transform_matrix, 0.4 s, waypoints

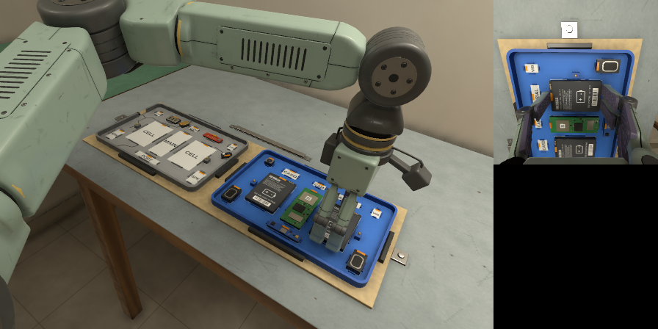R 583 -280 19, 0 -1 -100, -94 33 0, 83. Camera 219 -205 381, 77 16 -62, 26 -96 7
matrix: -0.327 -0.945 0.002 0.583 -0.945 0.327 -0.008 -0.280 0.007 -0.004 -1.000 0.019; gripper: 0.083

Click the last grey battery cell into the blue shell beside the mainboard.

matrix: -0.328 -0.945 0.002 0.583 -0.945 0.328 -0.001 -0.279 0.000 -0.002 -1.000 0.019; gripper: 0.098
